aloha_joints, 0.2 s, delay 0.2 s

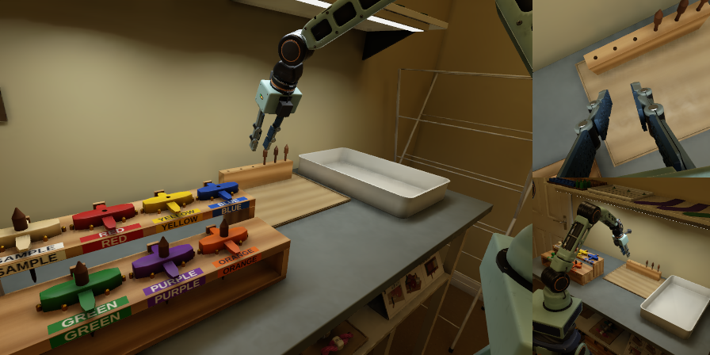R joints 30 32 20 91 -30 35 36, 651 -203 201, 41 -22 -89, -50 -87 -1, 32. Torso joints 385. Base. Camera 224 499 409, 46 -81 -36, -85 -52 7
[0.521, 0.550, 0.348, 1.596, -0.526, 0.606, 0.631, 0.23, 0.385, 0.000, 0.000, 0.000]

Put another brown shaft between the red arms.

[0.716, 0.772, 0.473, 1.293, -0.504, 0.661, 0.292, 0.23, 0.385, 0.000, 0.000, 0.000]
